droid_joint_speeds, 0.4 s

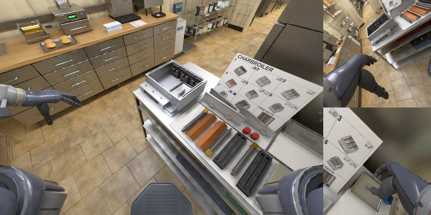R joints 83 70 -50 52 50 -69 -2, 414 -736 184, 0 1 -100, 75 -66 0, 32, tips 15 23 124, 23 71 125, 6 70 125, -10 40 66, -22 39 59. L joints 87 63 -55 97 89 -96 -38, 400 399 236, 0 -1 -100, -76 64 -1, 96, tips 15 12 123, 21 -106 124, 4 -106 125, -13 -107 122, -28 -104 102. Torso joints 674. Base. Head 0 52. Camera 108 -1 649, 61 0 -79, 0 -100 0

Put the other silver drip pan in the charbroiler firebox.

[-0.13, -0.09, 0.10, -0.77, -0.07, 0.55, -0.21, 0.66, 0.000, 0.000, 0.000, 0.000, 0.000, 0.000, 0.000, 0.000, 0.000, 0.000, 0.000, 0.000, 0.000, 0.000, 0.000, 0.00, 0.00, 0.00, 0.00, 0.00, 0.00, 0.00, 0.00, 0.000, 0.000, 0.000, 0.000, 0.000, 0.000, 0.000, 0.000, 0.000, 0.000, 0.000, 0.000, 0.000, 0.000, 0.000, 0.000, 0.000, 0.000, 0.000, 0.00, 0.00]
